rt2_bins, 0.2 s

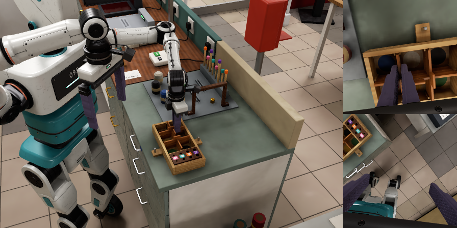R 410 -158 422, 0 0 -100, 0 -100 0, 128. L 445 217 54, 1 0 -100, 73 -68 0, 8. Base. Camera 905 -733 1024, -35 68 -64, 89 45 -1

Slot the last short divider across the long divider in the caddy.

0 128 128 128 128 128 128 0 128 128 128 128 128 128 223 128 128 128
